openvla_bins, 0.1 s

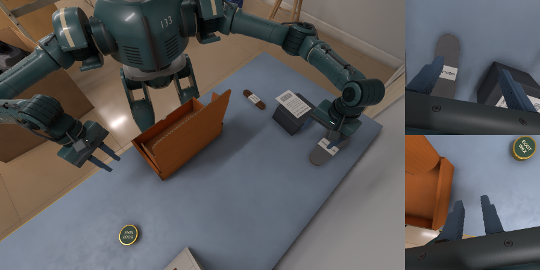R -260 79 572, 39 61 69, -45 78 -43, 26. L 370 2 646, 1 47 88, -69 -64 35, 82. Base. Camera 1476, -1 -48 -88

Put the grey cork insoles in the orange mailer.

128 128 128 128 128 128 60 134 128 129 128 128 128 191 128 128 128
